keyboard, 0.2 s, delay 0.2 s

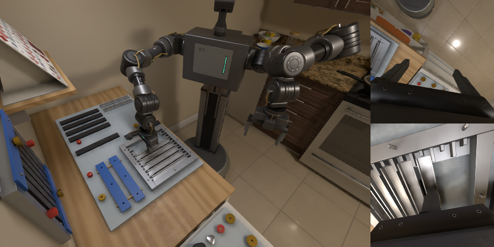R -152 737 621, 0 100 0, -65 0 76, 0. L 320 502 502, 0 100 0, 91 0 -41, 110. Base. Camera 1621, 3 66 75, 100 -4 0

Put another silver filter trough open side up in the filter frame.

R> r13
